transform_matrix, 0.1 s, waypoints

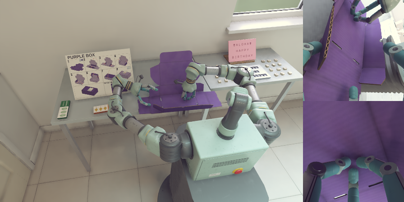R 502 -11 818, 4 6 -100, 54 -84 -3, 12, tips 0 -14 147, 12 7 146, -12 7 146. L 524 218 855, -34 -86 -37, -14 -35 93, 111, tips 0 62 147, 56 -32 147, -55 -32 146. Base. Camera -359 354 1724, 69 -10 -72, -16 -99 -2
right matrix: 0.842 0.538 0.041 0.502 0.536 -0.842 0.057 -0.011 0.065 -0.026 -0.998 0.818; gripper: 0.012; thumb: 0.000 -0.014 0.147; index: 0.012 0.007 0.146; middle: -0.012 0.007 0.146
left matrix: 0.929 -0.140 -0.342 0.524 -0.369 -0.346 -0.862 0.218 0.002 0.928 -0.374 0.855; gripper: 0.111; thumb: 0.000 0.062 0.147; index: 0.056 -0.032 0.147; middle: -0.055 -0.032 0.146
base: 0.000 0.000 0.000

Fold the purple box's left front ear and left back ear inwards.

right matrix: 0.842 0.538 0.039 0.501 0.536 -0.842 0.057 -0.013 0.064 -0.027 -0.998 0.807; gripper: 0.030; thumb: 0.000 -0.014 0.146; index: 0.012 0.007 0.147; middle: -0.034 0.020 0.154
left matrix: 0.934 -0.131 -0.333 0.489 -0.358 -0.349 -0.866 0.214 -0.003 0.928 -0.373 0.860; gripper: 0.110; thumb: 0.000 0.063 0.147; index: 0.054 -0.031 0.147; middle: -0.054 -0.031 0.147
base: 0.000 -0.001 0.000
